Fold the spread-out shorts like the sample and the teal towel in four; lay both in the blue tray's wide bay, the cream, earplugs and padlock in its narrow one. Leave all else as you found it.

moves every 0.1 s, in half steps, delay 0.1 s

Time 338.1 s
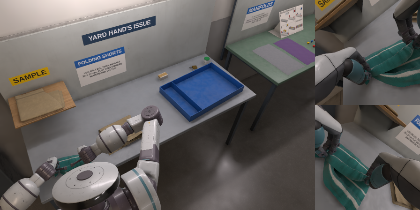C547 R387865464499600501456499590000t523553652i525571655m505562651e499783490 L342869444499600502539502408000t524448651i531429655m506433653e289824323

R508498476499516499500 L500500500500514500500
R508500476499514499500 L499500499500514500500
R507502478501512499500 L499500499501512499500
R506504480501510499500 L500500500501512499500
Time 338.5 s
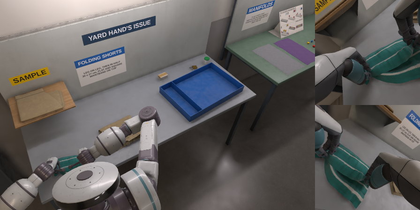C547 R389864459500600500465500594000t523553652i525571655m505562651e496784490 L342869444499600502530502405000t524448651i531429655m506433653e288822321

R506508480503510500500 L501500499499512499500
R506510483501508501500 L500500500500510500500
R505512485501508501500 L500500500500510500500
R503510489501508499500 L501502499500510500500
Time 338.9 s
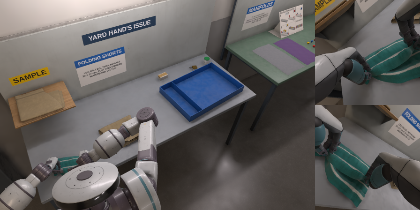C547 R390866456499600502471498596000t523553652i525571655m505562651e492787490 L342869444499600502523502403000t524448651i531429655m506434653e288821319

R502510490501506499500 L500500500500508500500
R500506494
hold
hold
